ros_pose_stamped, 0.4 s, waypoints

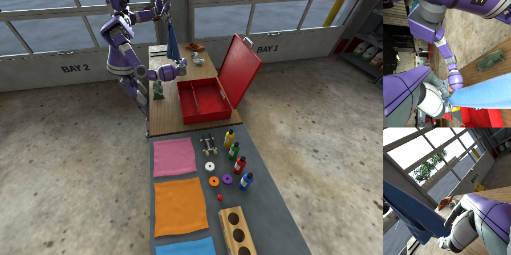R 419 -184 1065, -49 83 -25, 86 51 0, 12, tips 15 27 124, 15 65 126, 6 43 74, -10 40 66. L 407 -19 1297, 48 -58 -66, 77 64 0, 0, tips 15 -43 122, 21 -51 124, 6 -45 63, -10 -43 56. Base. Camera 312 -1496 1734, 10 64 -76, 98 -18 -2
right_pose: {position: {x: 0.4191, y: -0.1842, z: 1.0652}, orientation: {x: -0.392, y: -0.687, z: -0.303, w: 0.532}}
right_gripper: {position: 0.0119}
right_thumb: {thumb_x: 0.0150, thumb_y: 0.0274, thumb_z: 0.1243}
right_index: {index_x: 0.0154, index_y: 0.0654, index_z: 0.1256}
right_middle: {middle_x: 0.0065, middle_y: 0.0433, middle_z: 0.0741}
right_ring: {ring_x: -0.0099, ring_y: 0.0402, ring_z: 0.0664}
left_pose: {position: {x: 0.4067, y: -0.0191, z: 1.2969}, orientation: {x: 0.388, y: 0.823, z: -0.177, w: 0.376}}
left_gripper: {position: 0.0000}
left_thumb: {thumb_x: 0.0145, thumb_y: -0.0432, thumb_z: 0.1223}
left_index: {index_x: 0.0214, index_y: -0.0515, index_z: 0.1241}
left_middle: {middle_x: 0.0063, middle_y: -0.0448, middle_z: 0.0628}
left_ring: {ring_x: -0.0100, ring_y: -0.0431, ring_z: 0.0558}
base: {forward: 0.0000, left: 0.0000, turn_left: 0.000}

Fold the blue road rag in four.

right_pose: {position: {x: 0.4184, y: -0.1836, z: 1.0652}, orientation: {x: -0.392, y: -0.687, z: -0.303, w: 0.532}}
right_gripper: {position: 0.0116}
right_thumb: {thumb_x: 0.0149, thumb_y: 0.0276, thumb_z: 0.1243}
right_index: {index_x: 0.0154, index_y: 0.0652, index_z: 0.1256}
right_middle: {middle_x: 0.0064, middle_y: 0.0430, middle_z: 0.0742}
right_ring: {ring_x: -0.0099, ring_y: 0.0402, ring_z: 0.0665}
left_thumb: {thumb_x: 0.0172, thumb_y: -0.0565, thumb_z: 0.1163}
left_index: {index_x: 0.0197, index_y: -0.0372, index_z: 0.1171}
left_middle: {middle_x: 0.0063, middle_y: -0.0447, middle_z: 0.0628}
left_ring: {ring_x: -0.0100, ring_y: -0.0423, ring_z: 0.0563}
base: {forward: 0.0000, left: -0.0001, turn_left: 0.000}
